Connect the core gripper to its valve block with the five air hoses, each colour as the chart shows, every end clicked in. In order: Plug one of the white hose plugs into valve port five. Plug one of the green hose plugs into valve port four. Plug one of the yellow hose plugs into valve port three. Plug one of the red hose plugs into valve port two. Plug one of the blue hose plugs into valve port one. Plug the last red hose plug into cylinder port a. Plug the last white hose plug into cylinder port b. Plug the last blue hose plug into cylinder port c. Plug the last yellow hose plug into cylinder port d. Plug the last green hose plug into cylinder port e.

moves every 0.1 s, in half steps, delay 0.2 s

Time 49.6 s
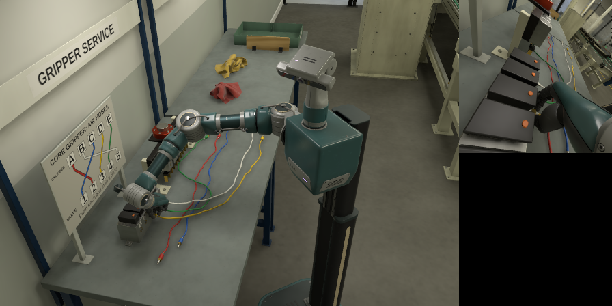C535 R419780543492600504545500589007t515537623i526558627m507559626r490543556l478542551e461697573

R502498497t501510496i497494496m499495496r500500503l500500503
R502498497t500495500i499506499m500505499r500497506l501498506
Rt500489501i500510499m501509499r500498505l501498507
Rt500488501i500510499m500509500
Rt500492501i499506500r500500502l501499503
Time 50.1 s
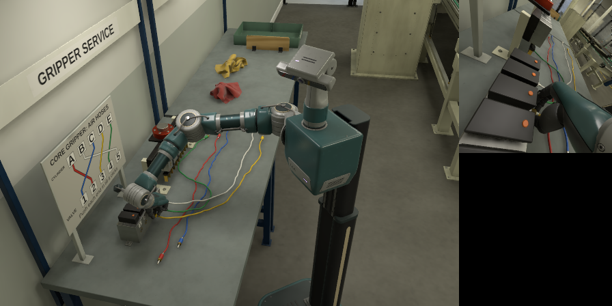C535 R419779543492600504545500589010t515536623i525560626m506561625r490542559l478541554e461697573

Rt500498500i499502500m500502500r500500502l500500501
Ri499499500r500500502l500500501
Ri500499500m500499500r500500502
Rr500500502
hold
R503498502
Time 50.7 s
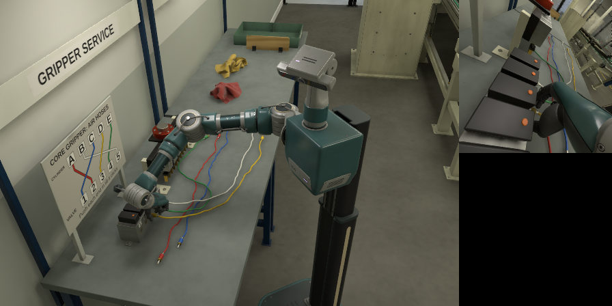C535 R419779543492600504545500590028t515525624i524568625m506569625r490540565l478539559e461697573

hold
hold
hold
R512482496500498500500
R522464494500494500500
